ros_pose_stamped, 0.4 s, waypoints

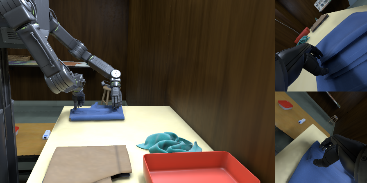R 253 168 41, 0 -1 -100, 3 100 -1, 41, tips 12 13 105, 18 66 105, 3 66 105, -11 67 103, -23 68 92. L 471 174 41, 0 -13 -99, 0 99 -13, 41, tips 12 -12 105, 18 -66 105, 3 -66 105, -11 -67 102, -23 -69 92. Base. Camera 382 -1175 454, 16 96 -23, 99 -16 4
right_pose: {position: {x: 0.2535, y: 0.1676, z: 0.0414}, orientation: {x: -0.016, y: -1.000, z: 0.007, w: 0.000}}
right_gripper: {position: 0.0407}
right_thumb: {thumb_x: 0.0125, thumb_y: 0.0127, thumb_z: 0.1046}
right_index: {index_x: 0.0180, index_y: 0.0659, index_z: 0.1054}
right_middle: {middle_x: 0.0032, middle_y: 0.0661, middle_z: 0.1054}
right_ring: {ring_x: -0.0108, ring_y: 0.0667, ring_z: 0.1026}
right_little: {little_x: -0.0234, little_y: 0.0685, little_z: 0.0919}
left_pose: {position: {x: 0.4710, y: 0.1741, z: 0.0415}, orientation: {x: 0.000, y: 0.998, z: -0.066, w: 0.001}}
left_gripper: {position: 0.0413}
left_thumb: {thumb_x: 0.0122, thumb_y: -0.0123, thumb_z: 0.1045}
left_index: {index_x: 0.0177, index_y: -0.0663, index_z: 0.1053}
left_middle: {middle_x: 0.0032, middle_y: -0.0662, middle_z: 0.1054}
left_ring: {ring_x: -0.0106, ring_y: -0.0667, ring_z: 0.1025}
left_little: {little_x: -0.0234, little_y: -0.0685, little_z: 0.0922}
base: {forward: 0.0000, left: 0.0000, turn_left: 0.000}

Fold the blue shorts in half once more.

right_pose: {position: {x: 0.2610, y: 0.1627, z: 0.0481}, orientation: {x: -0.016, y: -0.999, z: -0.029, w: 0.001}}
right_gripper: {position: 0.0509}
right_thumb: {thumb_x: 0.0124, thumb_y: 0.0058, thumb_z: 0.1047}
right_index: {index_x: 0.0180, index_y: 0.0725, index_z: 0.1055}
right_middle: {middle_x: 0.0032, middle_y: 0.0729, middle_z: 0.1054}
right_ring: {ring_x: -0.0108, ring_y: 0.0731, ring_z: 0.1019}
right_little: {little_x: -0.0235, little_y: 0.0735, little_z: 0.0920}
left_pose: {position: {x: 0.4632, y: 0.1697, z: 0.0487}, orientation: {x: -0.001, y: 1.000, z: 0.000, w: 0.001}}
left_gripper: {position: 0.0521}
left_thumb: {thumb_x: 0.0121, thumb_y: -0.0051, thumb_z: 0.1045}
left_index: {index_x: 0.0177, index_y: -0.0734, index_z: 0.1054}
left_middle: {middle_x: 0.0031, middle_y: -0.0733, middle_z: 0.1054}
left_ring: {ring_x: -0.0106, ring_y: -0.0737, ring_z: 0.1025}
left_little: {little_x: -0.0235, little_y: -0.0746, little_z: 0.0917}
base: {forward: 0.0000, left: -0.0001, turn_left: 0.000}
